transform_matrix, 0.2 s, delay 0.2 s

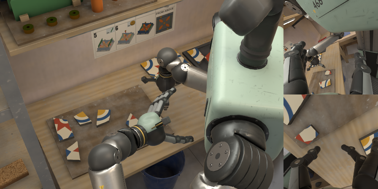R 263 -348 72, -1 0 -100, 19 -98 0, 57, tips 0 -38 145, 23 103 129, 0 37 147, -23 102 129. L 203 -26 371, -63 -74 -25, -53 64 -56, 126, tips 0 76 145, 23 -74 147, 0 -74 147, -23 -74 147. Camera 207 641 1190, 10 -66 -74, -99 -16 0
right matrix: 0.981 0.192 -0.011 0.263 0.192 -0.981 -0.001 -0.348 -0.011 -0.002 -1.000 0.072; gripper: 0.057; thumb: 0.000 -0.038 0.145; index: 0.023 0.103 0.129; middle: 0.000 0.037 0.147; ring: -0.023 0.102 0.129
left matrix: -0.571 -0.530 -0.627 0.203 0.217 0.639 -0.738 -0.026 0.792 -0.557 -0.250 0.371; gripper: 0.126; thumb: 0.000 0.076 0.145; index: 0.023 -0.074 0.147; middle: 0.000 -0.074 0.147; ring: -0.023 -0.074 0.147

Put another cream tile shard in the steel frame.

right matrix: 0.932 -0.361 -0.015 0.325 -0.361 -0.932 0.002 -0.271 -0.015 0.003 -1.000 0.067; gripper: 0.058; index: 0.023 0.102 0.129
left matrix: -0.571 -0.529 -0.628 0.203 0.218 0.640 -0.737 -0.026 0.792 -0.558 -0.250 0.371
